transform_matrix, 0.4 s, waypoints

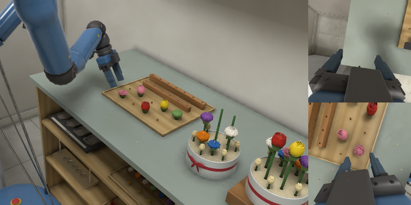R 503 -49 80, 18 -39 -90, -90 -43 0, 56. L 400 239 193, 41 3 -91, -2 -100 -4, 94. Base. Camera -297 -1005 739, 63 58 -52, 71 -70 8
right matrix: 0.386 -0.905 0.181 0.503 -0.816 -0.426 -0.391 -0.049 0.431 0.003 -0.902 0.080; gripper: 0.056
left matrix: 0.913 -0.019 0.406 0.400 -0.035 -0.999 0.031 0.239 0.405 -0.042 -0.913 0.193; gripper: 0.094
base: 0.000 0.000 0.000

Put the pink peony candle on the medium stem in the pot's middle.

right matrix: 0.377 -0.910 0.173 0.516 -0.824 -0.415 -0.386 -0.074 0.423 0.003 -0.906 0.032
left matrix: 0.913 -0.020 0.407 0.400 -0.035 -0.999 0.031 0.238 0.406 -0.042 -0.913 0.194
